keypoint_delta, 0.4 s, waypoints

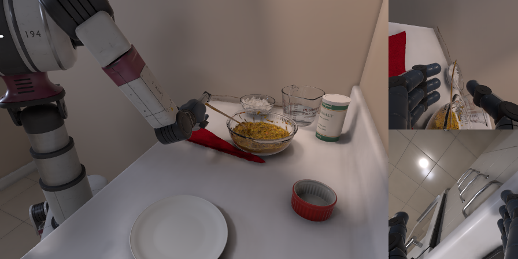R -476 373 229, 0 100 0, 94 0 33, 126, tips 0 -75 145, 23 74 147, 0 74 147, -23 74 147. L 19 299 745, 34 14 93, 46 -89 -3, 36, tips 0 28 145, 23 -26 146, 0 -26 146, -23 -26 146. Camera 426, -2 46 89, 100 4 0

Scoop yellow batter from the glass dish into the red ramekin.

R500500500 L513506530499495500495503500t500500500i500500500m500500500r500499500
